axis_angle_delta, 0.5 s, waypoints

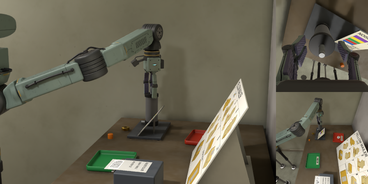R 665 438 970, 0 0 -100, 52 -85 0, 71. Base. Camera 1170 -1225 1313, -32 93 -19, 95 32 0

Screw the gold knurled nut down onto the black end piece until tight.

position: -2.5 -1.8 3.0; rotation: 0.02 0.15 0.99 0.5; gripper: 5.0
